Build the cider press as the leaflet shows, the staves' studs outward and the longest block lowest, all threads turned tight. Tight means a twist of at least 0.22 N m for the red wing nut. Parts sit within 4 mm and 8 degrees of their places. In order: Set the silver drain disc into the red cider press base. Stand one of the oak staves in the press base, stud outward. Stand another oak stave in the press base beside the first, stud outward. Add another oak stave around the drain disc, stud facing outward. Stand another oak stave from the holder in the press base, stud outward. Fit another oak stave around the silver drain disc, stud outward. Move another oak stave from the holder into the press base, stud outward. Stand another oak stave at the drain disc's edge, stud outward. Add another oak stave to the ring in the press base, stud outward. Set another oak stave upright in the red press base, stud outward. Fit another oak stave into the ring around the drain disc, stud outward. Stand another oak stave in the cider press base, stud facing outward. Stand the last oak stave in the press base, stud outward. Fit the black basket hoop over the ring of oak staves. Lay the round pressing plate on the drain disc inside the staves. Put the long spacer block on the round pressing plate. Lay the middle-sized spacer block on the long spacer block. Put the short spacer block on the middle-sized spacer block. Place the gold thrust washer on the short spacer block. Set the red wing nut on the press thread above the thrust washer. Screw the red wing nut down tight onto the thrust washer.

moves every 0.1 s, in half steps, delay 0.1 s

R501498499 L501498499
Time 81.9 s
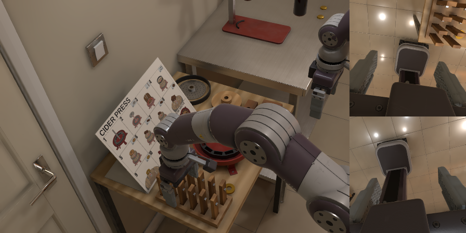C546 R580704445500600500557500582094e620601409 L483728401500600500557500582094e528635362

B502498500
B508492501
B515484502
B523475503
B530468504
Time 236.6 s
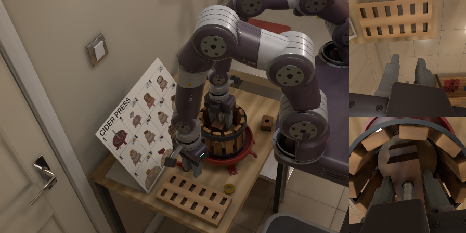C546 R513769494501600500414500551055e537646494 L489746428500600500569500428028e512622422

hold
R503488500
R503470500
R504446502
R507424502
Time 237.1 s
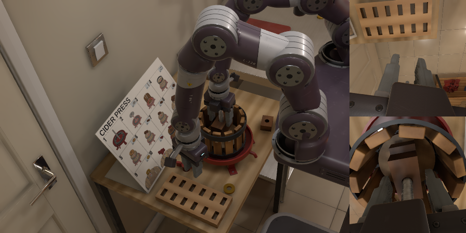C546 R513763494500600500414500551055e540640494 L489746428500600500569500428028e512622422

R524420511500496500500
R553432527500492500500
R578466542500490500500
R592506551499490499500
R597538554500490497503
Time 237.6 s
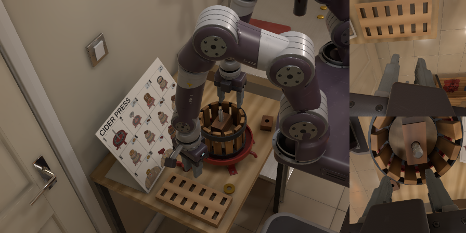C546 R528751502499600500411500545055e551627500 L489745427500600500569500428028e511622422

R593556553501488499500
R590568547501488499500
R586576543500488500500
R578584539500490500500
R571590538503490500500
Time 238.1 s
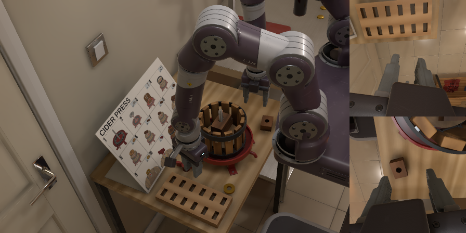C546 R550770515500600499407500536058e548642516 L489745428500600500569500428028e512622422

R558594530503490500500
R542592521503492500500
R528580512
R515558505500498500500
R506534500
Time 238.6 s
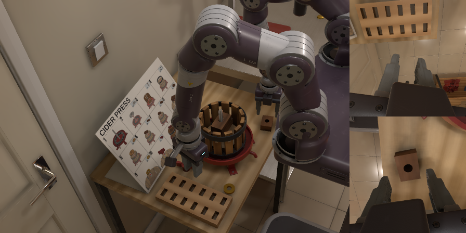C546 R560792520500600499405500530058e547666527 L489745428500600500569500428028e512622422

R503512500
hold
hold
R499516499
R496532496
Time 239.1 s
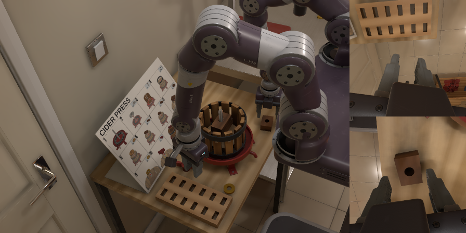C546 R559795520500600500405500530058e547669527 L489745428500600500569500428028e512622422

R497536497
R499532499
R501522499
R501510499501500501460
R503502500501500501460
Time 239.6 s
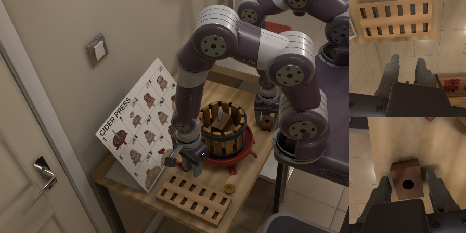C546 R559802519500600500405500530044e546677526 L489745428500600500569500428028e512622422

R503500500500500500460
R501500499500500500490
R501496499500500500490
R503478500500500500490
R500454500
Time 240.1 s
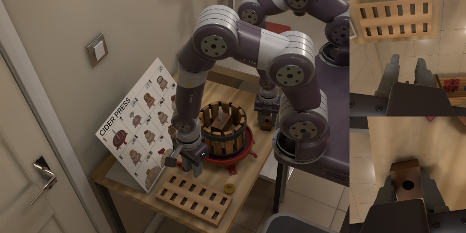C546 R559801519500600500405500530041e546675526 L489746428500600500569500428028e512622422

R497424497500504500500
R493400493500508500500
R479386487500510500500
R465380478499510499500
R449384469499510499500
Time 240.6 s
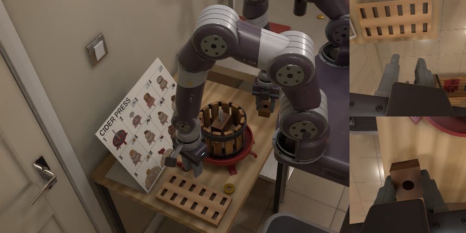C546 R554774517500600501407499536041e548647519 L489745428500600500569500428028e511622422

R438394462499510499500
R425404458497512500500
R415414453497512500500
R408424449500512500500
R401434444500510500500
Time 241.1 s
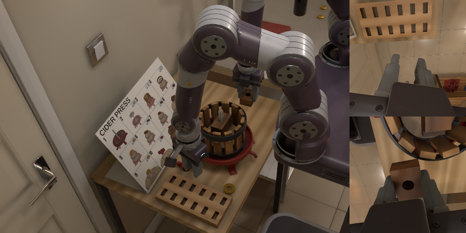C546 R533750505500600501411500546041e553625502 L489745428500600500569500428028e511622422

R403456443499510501500
R410478447499508501500
R436504464
R465520480
R488518492
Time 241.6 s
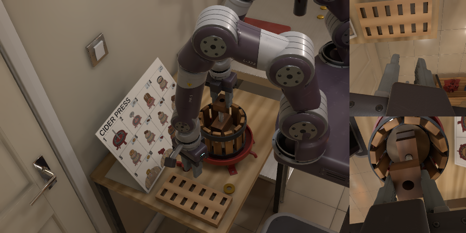C546 R513746494501600501414500551041e548628494 L489746427500600500569500428028e512622422

R500506497499500501500
hold
hold
hold
hold
R501498501
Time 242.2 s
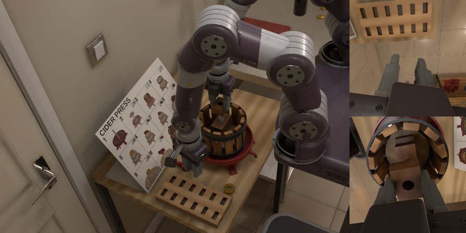C546 R513747494500600500414500551041e547629493 L489745428500600500569500428028e512622422

R503498503
hold
hold
hold
R503502500
R503510500
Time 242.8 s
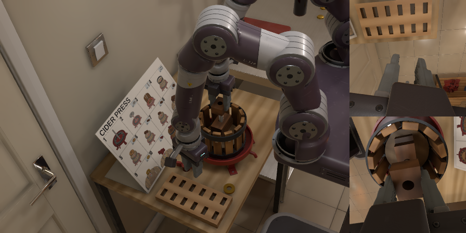C546 R513747494500600500414500551041e547629494 L489745428500600500569500428028e512622422

R503516500
R503518500
R503524500
R503534500
R503540500
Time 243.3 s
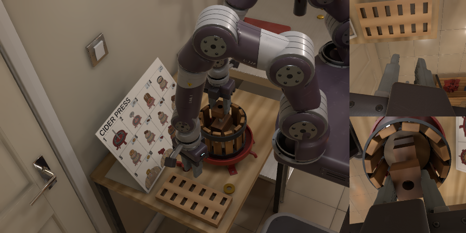C546 R513753494500600500414500551041e544634494 L489745428500600500569500428028e512622422

R504540502
R503528500
R503514500
R503506500
hold
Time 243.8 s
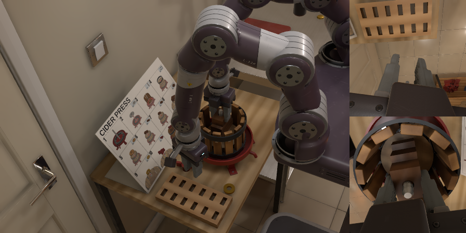C546 R513761494500600500414500551041e541640494 L489746428500600500569500428028e512622422

hold
hold
R503500500500500500514 L514514509500498500504
R503496500 L528532521500498500513
R504482502 L543556534500498500500
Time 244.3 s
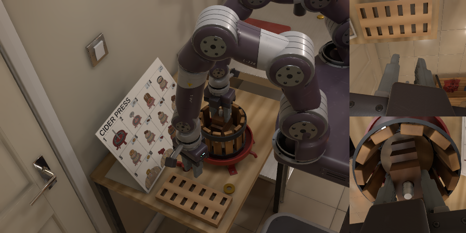C546 R513761494500600500414500551041e541640493 L491748429501600500570500429041e510625424

R507462504 L555574544501496501509
R520446522 L563588550501494501500e475576567
R538442541 L566594550501494501506e476590580
R559454563e523470516 L565600552501494501500e491600585
R574468579e539462554 L563604547
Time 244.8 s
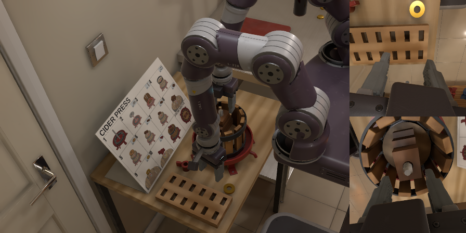C546 R518750500500600500414500551055e549628499 L505770441500600500573500432056e505646443

R579478588 L554600540501496501500
R582486591 L543594531
R582490588 L526572519503498500500
R582494585 L512552508
R580496586 L504526499
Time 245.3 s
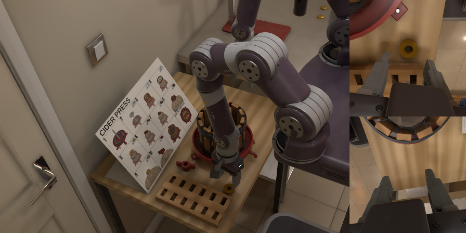C546 R539746524499600499414500551055e561622516 L516794449500600500575500434056e508669456

R579498585 L501508499
R575498580
R567500572
R552500553
R536500535
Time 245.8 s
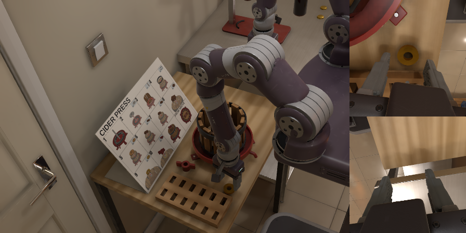C546 R558745544499600499414500551055e573621530 L516797449500600500575500434056e508671456

R519500518 L500498497
hold
hold
hold
hold
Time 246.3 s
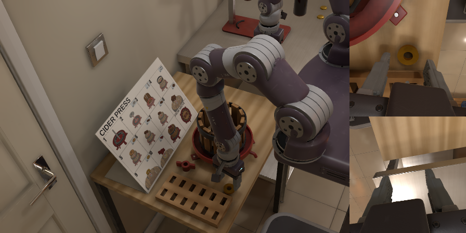C546 R561746548500600500414500551055e574621532 L516797449500600500575500434056e508670456

hold
L500498497
R500498497
L500500497
L500500497
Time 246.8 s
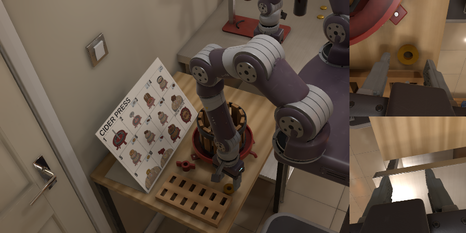C546 R561746548500600500414500551055e574621532 L516797449500600500575500434056e507670456

hold
hold
L502514496
L502530496
L502536496
L501532499
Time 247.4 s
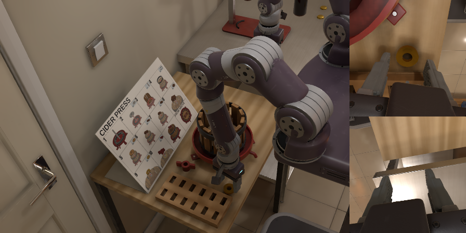C546 R561746548500600500414500551055e574621532 L516801448500600500575500434056e507676455

L501520499
L501510499500500500460
R503498497 L501502499500500500460
L501500499500500500460
L500500497500500500490
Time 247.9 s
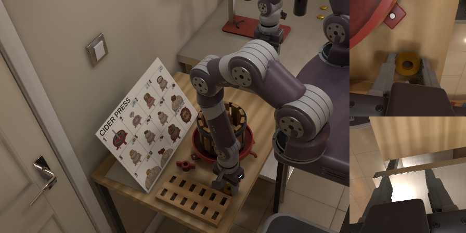C546 R561746548500600500414500551055e574621532 L516805448500600500575500434038e507679456

L500496497500500500490
L501478499500500500490
L501456499
L501426501
L501402507
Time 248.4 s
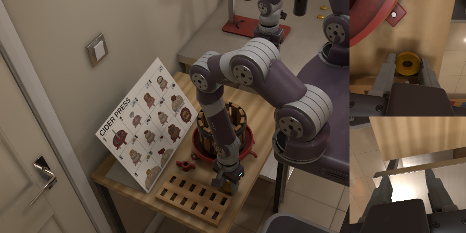C546 R561746548500600500414500551055e574621532 L516799448500600500575500434038e507670455

L501388516
L501382524
L499382540
L498388554
L498396568
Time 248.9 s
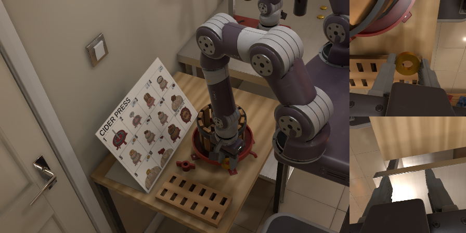C546 R561746548500600500414500551055e574621532 L516769456500600500575500434038e518639454

L499406581
L498420595
L498436606
L498460606
L498482598
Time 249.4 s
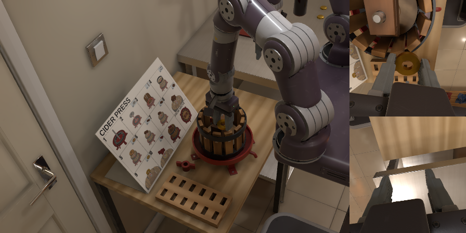C546 R561746548500600500414500551055e574621532 L515748480500600499575500434038e530626458

L499506569
L500522538
L500516514
L500504503
hold
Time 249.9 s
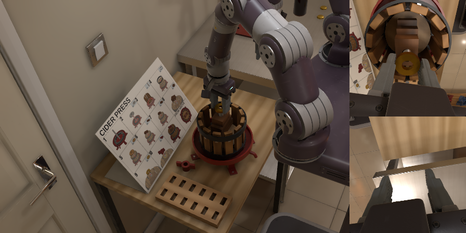C546 R561746548500600500414500551055e574621532 L514750494500600500575500434038e530631464

hold
hold
hold
L502504496
L503512497
L501518499
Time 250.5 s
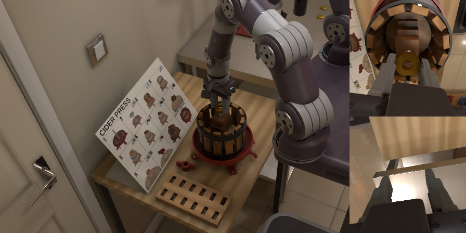C546 R561746548500600500414500551055e574621532 L515751493500600500575500434038e529632465

L501518499
L500520497
L500520497
L500516497
L502510496
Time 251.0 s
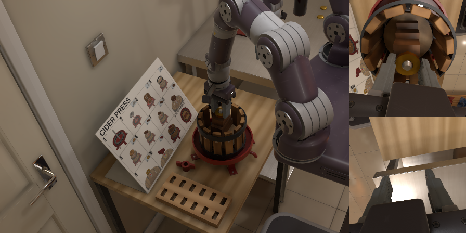C546 R561746548500600500414500551055e574621532 L515757494500600500575499434038e528637467

hold
L501500499
hold
hold
L500500497500500500517
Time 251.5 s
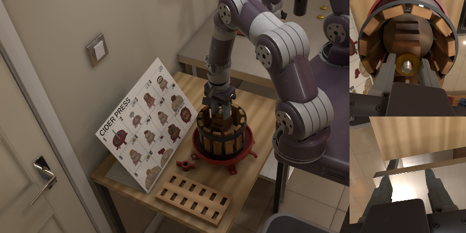C546 R561746548500600500414500551055e574621532 L515757493500600500575500434038e528637467

hold
L501500499
hold
L500496497
L497480494501496501500
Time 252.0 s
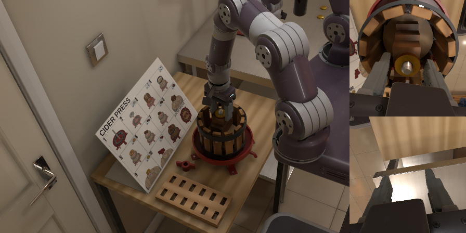C546 R561746548500600500414500551055e574621532 L515758494500600500575500434055e528637467

L492466491501490501500
L473470476500474500500
L449482460500454500497
L427500445500436500500
L410514436500424500500
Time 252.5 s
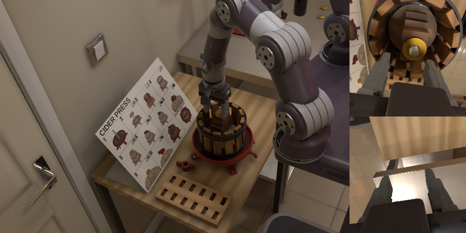C546 R561746548500600500414500551055e574621532 L507752488500600500589500455052e522633460

L405530436500418500500
L407546439500416500500
L418566450499414501500
L432584465499414501497
L455600484499416501500
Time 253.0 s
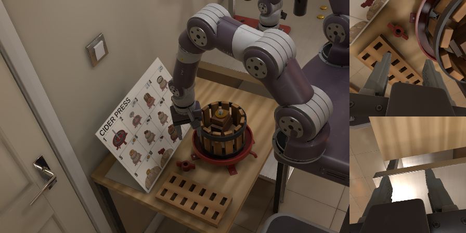C546 R561746548500600500414500551055e574621532 L483765474501600500595499531051e504647454

L479608501500422503500
L497600511500440503500
L505584512501460501500
L507566507501478501500
L506546503
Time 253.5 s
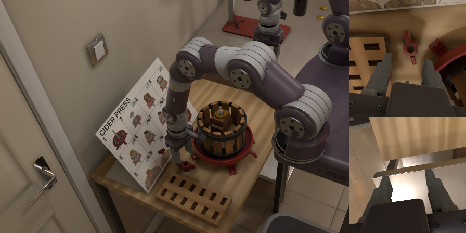C546 R561746548500600500414500551055e574621532 L479790474501600499564500577049e499670458

L503524500
L501508499501500501500
L501500499
hold
L501500499
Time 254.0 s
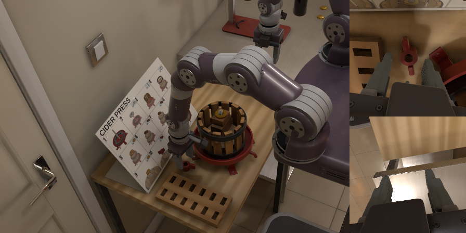C546 R561746548500600500414500551055e574621532 L479795475500600500563500578049e499673458

L501514501
L501528501500502500500
L504534499
L501532499
L501522499
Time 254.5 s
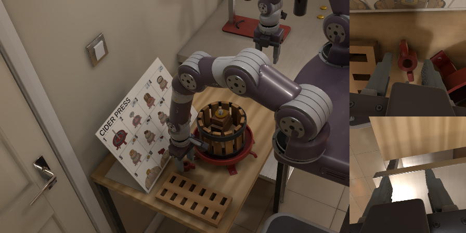C546 R561746548500600500414500551055e574621532 L479801475501600500564500577049e499680458

L501510499501500501460
L501502499501500501460
L500498497500500500460
L500498497500500500490
L500494500500500500490
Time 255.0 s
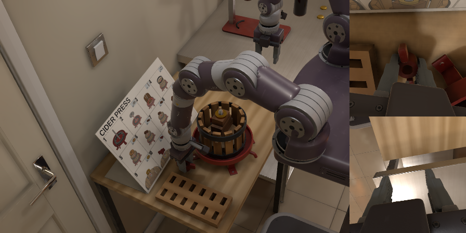C546 R561746548500600500414500551055e574621532 L479804475500600500564500577029e499682458

L501476499500500500490
L500454497500496500500
L499434493500474500500
L499422490500446500500
L499408487500418500500
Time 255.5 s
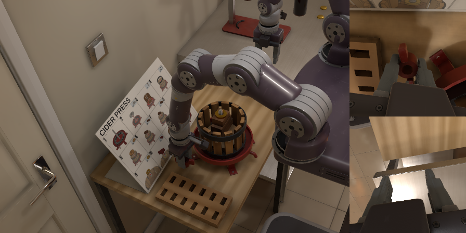C546 R561746548500600500414500551055e574621532 L479793474500600500553500585029e499669457

L503400486500400500500
L516398493500394497500
L530402502500392497500
L545406516499390499500
L557414526500390500500
